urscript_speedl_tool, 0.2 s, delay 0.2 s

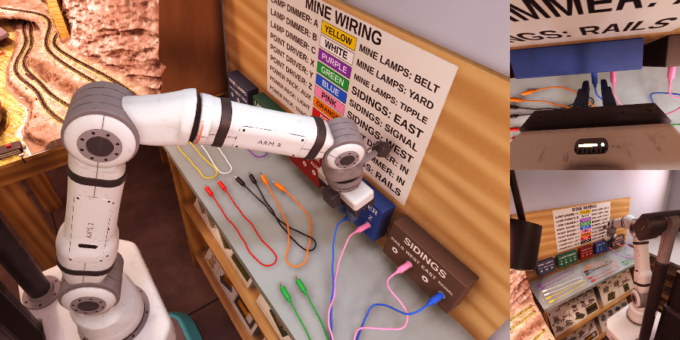R 186 623 517, 22 97 14, 52 0 -85, 21. Camera 727, -1 69 72, 100 2 0

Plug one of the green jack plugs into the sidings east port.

speedl(in_tool([-0.108, 0.021, -0.021, 0.31, -0.03, -1.00]), a=5)
rq_move(205)
